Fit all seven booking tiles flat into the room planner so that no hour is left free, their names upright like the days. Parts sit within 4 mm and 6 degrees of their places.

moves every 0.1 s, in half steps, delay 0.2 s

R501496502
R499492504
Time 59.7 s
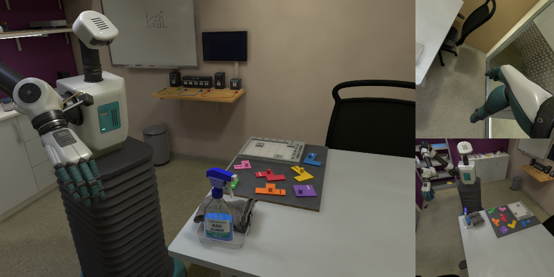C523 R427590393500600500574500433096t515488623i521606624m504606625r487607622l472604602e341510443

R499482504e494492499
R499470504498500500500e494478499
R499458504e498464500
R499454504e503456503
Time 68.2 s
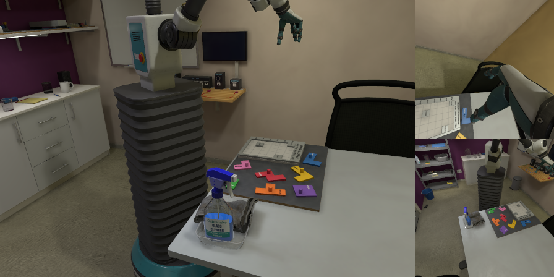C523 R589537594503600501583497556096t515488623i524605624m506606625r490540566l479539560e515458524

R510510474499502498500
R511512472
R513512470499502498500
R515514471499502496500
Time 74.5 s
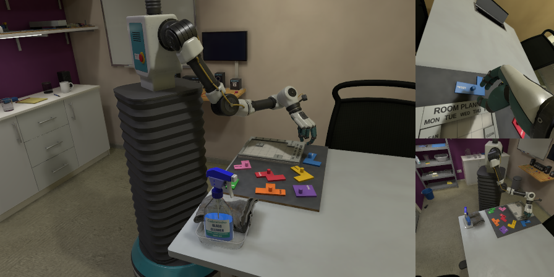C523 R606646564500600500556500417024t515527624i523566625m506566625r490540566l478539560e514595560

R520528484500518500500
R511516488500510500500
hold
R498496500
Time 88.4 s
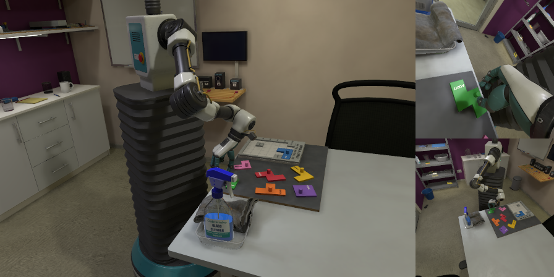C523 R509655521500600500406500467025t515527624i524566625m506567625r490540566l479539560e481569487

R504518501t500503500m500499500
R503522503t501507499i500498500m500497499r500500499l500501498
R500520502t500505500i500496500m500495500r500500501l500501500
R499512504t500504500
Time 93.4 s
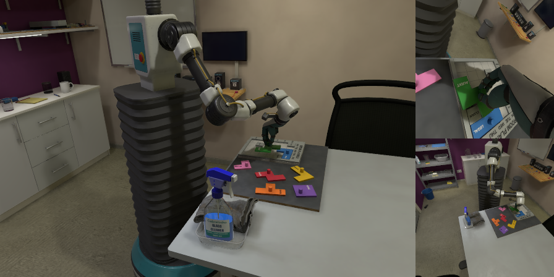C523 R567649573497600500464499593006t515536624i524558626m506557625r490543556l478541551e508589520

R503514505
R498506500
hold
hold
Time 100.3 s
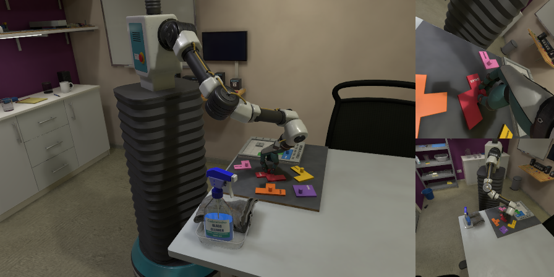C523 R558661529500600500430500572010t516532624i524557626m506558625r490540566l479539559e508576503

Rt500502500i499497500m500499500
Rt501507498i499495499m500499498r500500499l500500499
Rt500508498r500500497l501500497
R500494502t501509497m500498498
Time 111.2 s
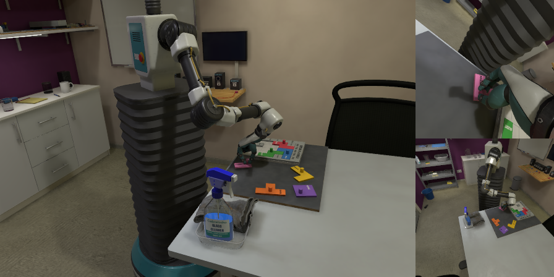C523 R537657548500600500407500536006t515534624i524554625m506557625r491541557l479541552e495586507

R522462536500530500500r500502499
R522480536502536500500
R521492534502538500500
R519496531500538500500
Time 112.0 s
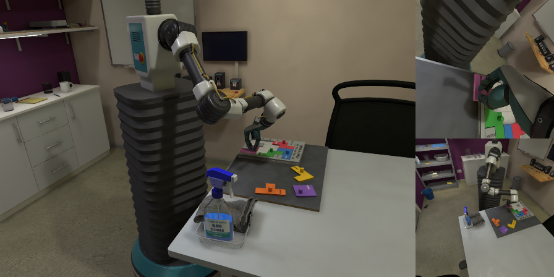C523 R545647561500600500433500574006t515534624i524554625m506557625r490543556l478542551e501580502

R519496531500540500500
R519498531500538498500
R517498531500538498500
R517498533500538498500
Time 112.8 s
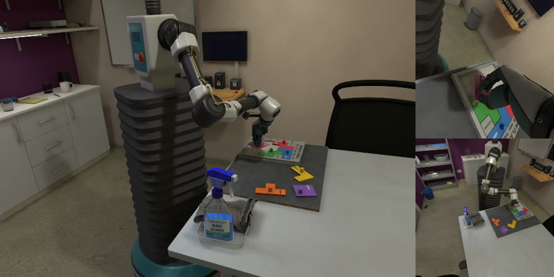C523 R553647574500600500485500599006t515534624i524554625m506557625r490543556l478542551e496584505

R517498533500538498500
R519496531500540500500
R519496531500540500500
R519498531500538498500
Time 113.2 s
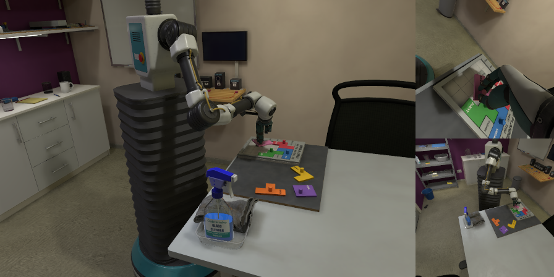C523 R557648580501600500514500599006t515534624i524554625m506557625r490543556l478542551e491590511

R517498531500538498500
R517498531500538500500t500510497
R517498533500538500500
R521500534500538498500
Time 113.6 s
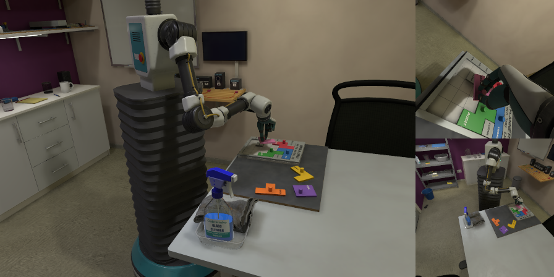C523 R561647586501600500542499591006t515534624i524554625m506557625r490543556l478542551e486597521

R524504538499538498500
R522514536498532500500
R519524533500522500500
R511528521500512500500
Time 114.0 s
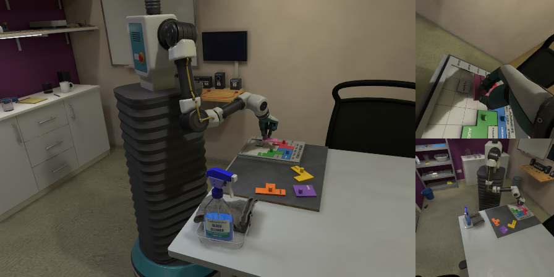C523 R566649594501600500566499575006t515534624i524554625m506557625r490543556l478542551e481603536

R504522511
R500512502
R498502501500500498500
R498500501
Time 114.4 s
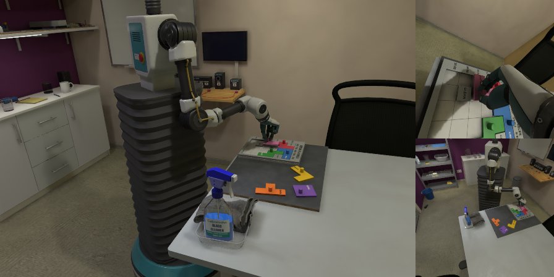C523 R568654597501600500572499570006t515534624i524554625m506557625r490543556l478542551e480605545

hold
hold
R498498500499502496500
R498502500500502492500
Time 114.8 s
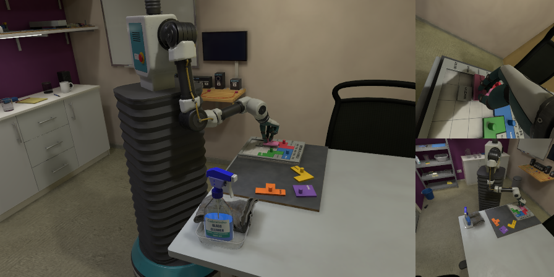C523 R568655597501600500572499570006t515534624i524554625m506557625r490543556l478542551e480605546

R498504500
R498506501499500498500
R500506502
R500506502
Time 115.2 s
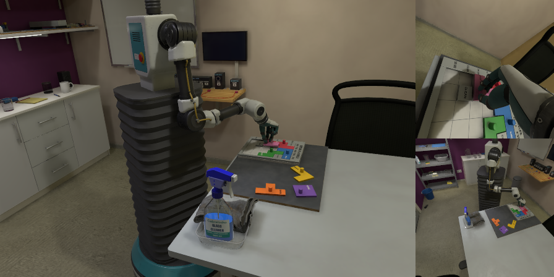C523 R568656597505600500572496569006t515534624i524554625m506557625r490543556l478542551e478605546

R501504502
R501504502
R501504504
R499502504
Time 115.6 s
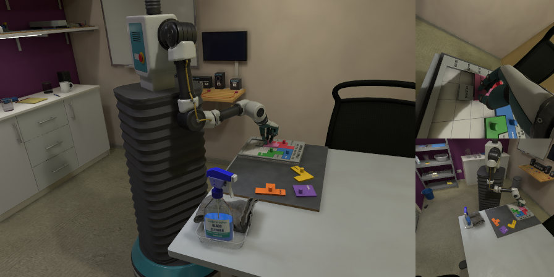C523 R569657597505600500572496569006t515534624i524554625m506557625r490543556l478542551e478605546

R500500502
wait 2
Rt501508498i499497499m500496499
R500496502t500503500i500499500m500499500
Rt500499500i500501500m500501500
R500496502t500497500i500503500m500503500
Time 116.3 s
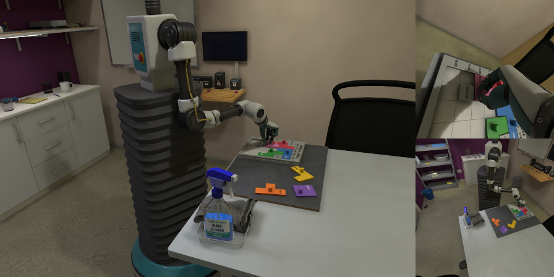C523 R569658597505600500572496569006t515534624i524554625m506557625r490543556l478542551e478605547

Rt500495499i500505499m500505499
Rt500493500i500510500m500507500r500498504l501498502
Rt500497500i500508500m500505500r500499504l500499503
Rr500498507l501498506
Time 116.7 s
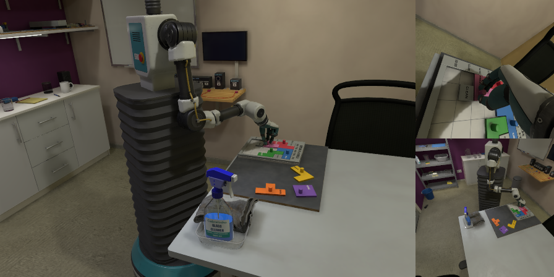C523 R569658597505600500572496569012t515531624i524557625m506560625r490543556l478542551e478605547

R500494502m501500500l500499504
R500476502r500500504
R499458498500502500500t500499500i500502500m500502500r500500502l500500502
R500462482501510502500m500502500r500500502
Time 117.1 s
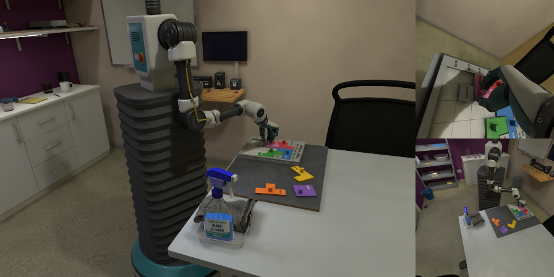C523 R569658598505600500572496569022t515528624i524565625m506565625r490541562l479540556e478605547

R502474466501520504500
R505484454501528504500r500500502l501500501
R506490450501534502500
R504494449500536502500l500500501
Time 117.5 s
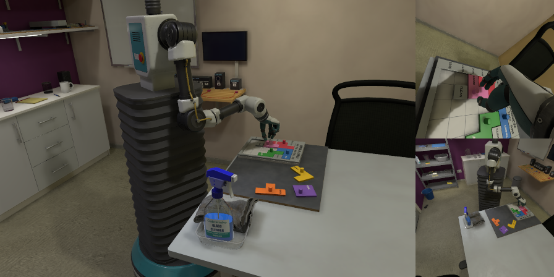C523 R569651594504600500577497563024t515527624i524567625m506567625r490541565l478539558e478604543

R503496451500538500500
R503498453500538500500
R505498454500538500500
R505498454500538500500
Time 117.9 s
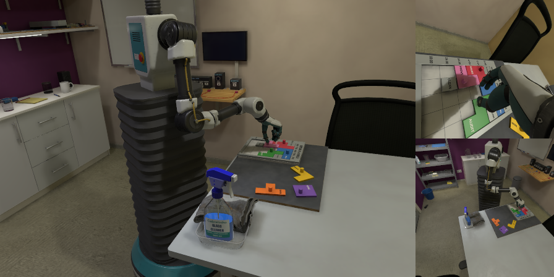C523 R570650582502600500591498541024t515527624i524567625m506567625r490541566l478539559e476603535

R505498454500538500500
R505498454500538502500
R505498452500538502500
R505498454500538500500
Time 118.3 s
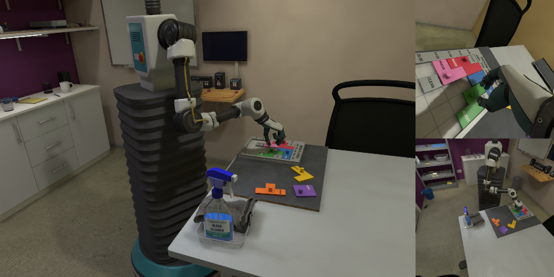C523 R571649572502600500599498513024t515527624i524567625m506567625r490541566l478539559e475602531

R505498454500538500500
R503498453500538500500
R503498453500538500500
R505498454500536500500
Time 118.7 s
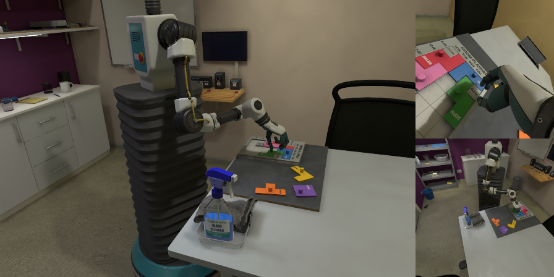C523 R572649561502600500599498485024t515527624i524567625m506567625r490541566l478539559e476600527

R505498454500536502500
R505498454500538502500
R505498454500538500500
R505498454500538500500
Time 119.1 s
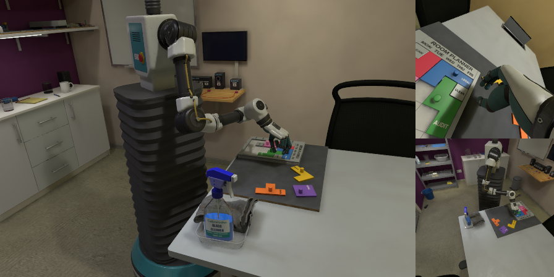C523 R573650550501600500591499458024t515527624i524567625m506567625r490541566l478539559e479598522

R505498454500538502500
R505496454498538501500
R505496454500538500500
R505496454500536500500
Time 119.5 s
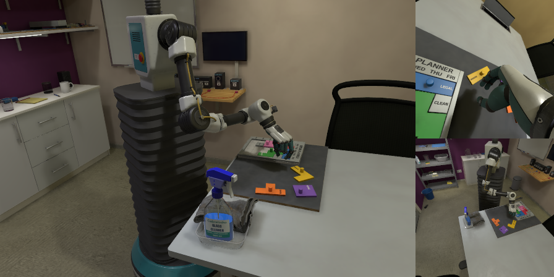C523 R574650540501600501575499434024t515527624i524567625m506567625r490541566l478539559e483596519

R505498452500538502500
R505498454500538502500
R505496454500538500500
R505496454498538500500
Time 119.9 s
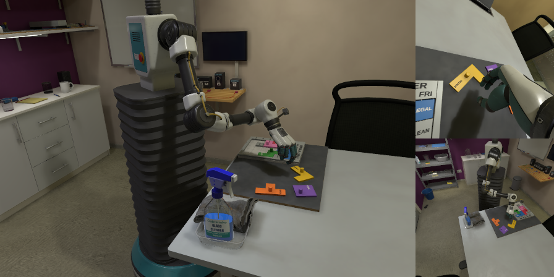C523 R575650529501600500553500415024t515527624i524567625m506567625r490541566l478539559e488594516

R505498454498538500500
R505496454500536500500
R503496453500536502500
R503496451500538502500
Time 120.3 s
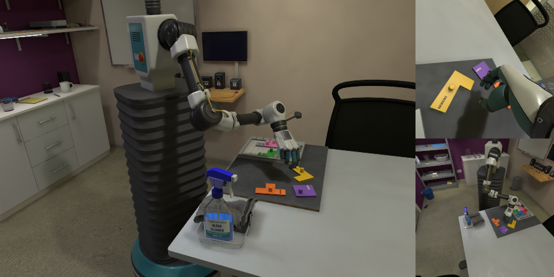C523 R577650519501600500527499404024t515527624i524567625m506567625r490541566l478539559e494591513

R505498454500538500500
R505498454500538500500
R505496454500536502500
R505496452500536502500
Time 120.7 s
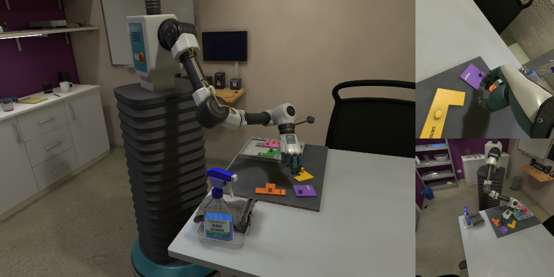C523 R578650508501600500499500400024t515527624i524567625m506567625r490541566l478539559e501587511

R505500454500536500500
R503508453500534500500
R502516457500528500500
R503518468498518500500
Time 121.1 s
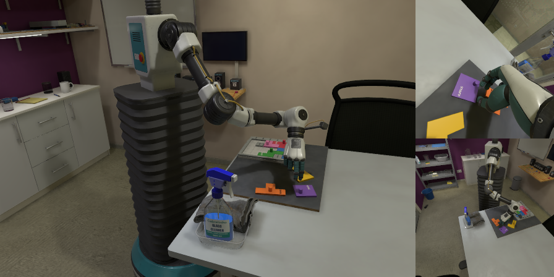C523 R579650497500600500471500404024t515527624i524567625m506567625r490541566l478539559e507583510

R502514482498510500500
R497506493
hold
R498496501500500500500
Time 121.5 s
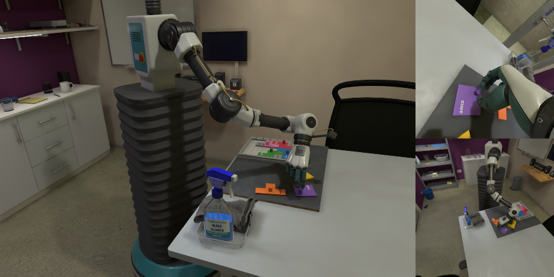C523 R580654490500600500457500410024t515527624i524567625m506567625r490541566l478539559e512583514

hold
R500498502
R500506502
R498514501i500499500
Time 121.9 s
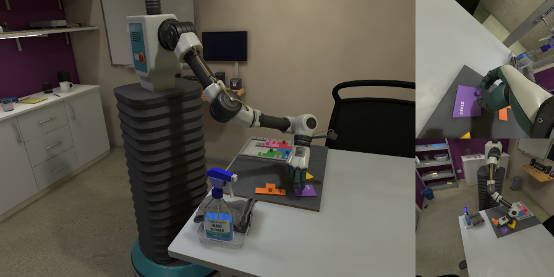C523 R579654489500600500456500410024t515527624i524567625m506567625r490541566l478539559e512583514

R498518501t501504499i500498499m500498499r500500499
R498520501t500504500i500496500m500495500r500499500
R498516501i500496500
R500508502t500502501m500496501
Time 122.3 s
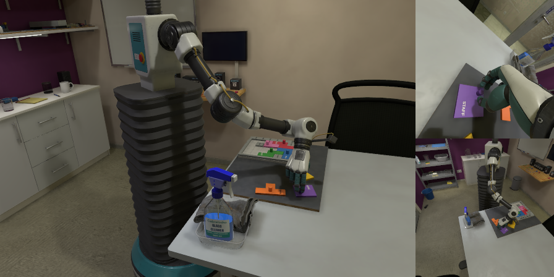C523 R579658489500600500456500410021t515529624i524565625m506566625r490541566l478539559e513584517

Rt500503500i500496500m500495500
Rt500504500i500496500m500495500
Rt500504500i500496500m500494499
Rt500504500i500495500m500494500
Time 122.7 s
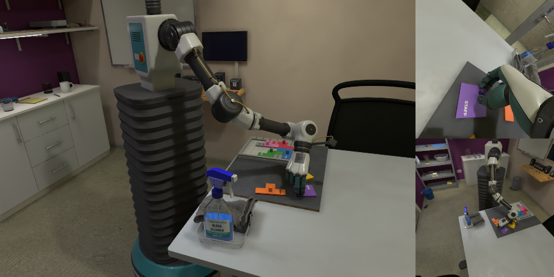C523 R580661489500600500456500410013t515532624i524561625m506560626r490540566l478539559e514585519

Rt500499500i500495500m500499499
Ri500495500m500500499
Rt500505499i499499500m500497499
Rt501512497i499499499m500494498r500501498l501500499
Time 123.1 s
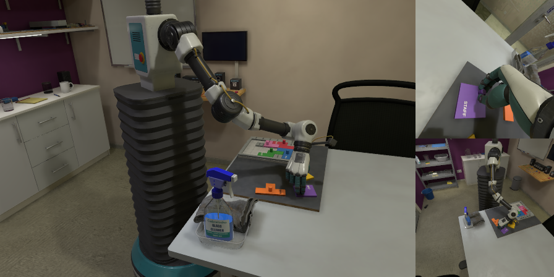C523 R580661489500600500456500410009t515532625i524556626m506557626r490540566l478539559e513585519

Rt501510498i499500499m500495499r500500497l501500497
Ri499498498r500500497
R498496501t501509498i499497499m499495498r500500497
R496496501r500500497l500500498
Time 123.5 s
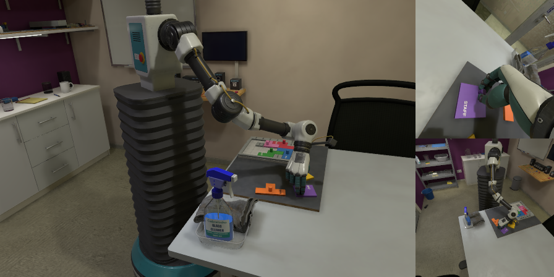C523 R580661489500600500456500410007t515534625i524557626m507556626r490540564l479539558e513585519

Rt500509497r500500497l500500498
Rr500500497l500501498
Ri500496498m500494497r500500497l500501498
Rr500501498l500501498
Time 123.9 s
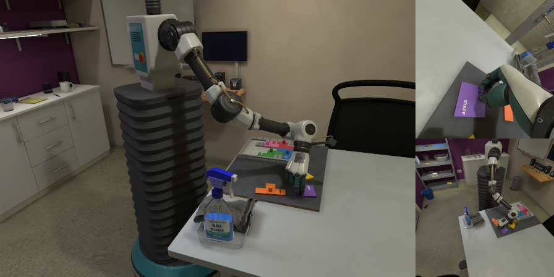C523 R579661489500600500456500410007t515535625i523557626m506556626r490540561l479540555e513585519

R498486501
R497470503
R498452510500496500500r499501499l500501499
R493440523500488500500
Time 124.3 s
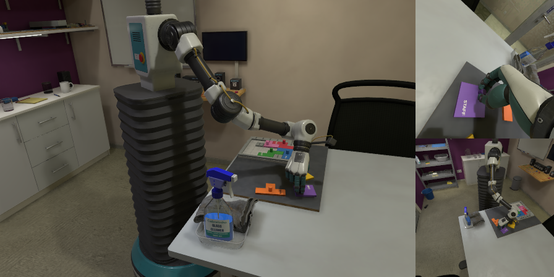C523 R579659489500600500456500410007t515534624i524556625m507556625r490541558l478541553e513585518

R487446536500478500500t500510497r500501498l500501499
R486462544500470500500t500512496i499496499m499494497r500501499l500500499
R487478548500464500500m499493497r500501499
R487490546502462500500r500501499
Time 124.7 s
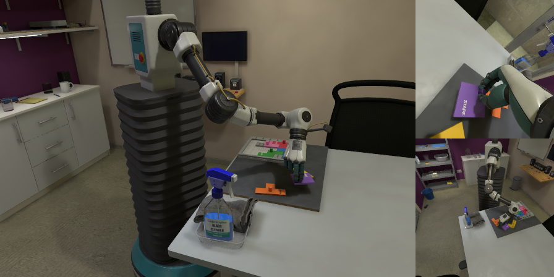C523 R577649495500600500467500405007t515534624i524556625m507556625r490542557l478542552e508582509

R487498544502462500500t500511497r500501499
R488498542500462500500
R488498542500462500500
R487496544500462500500
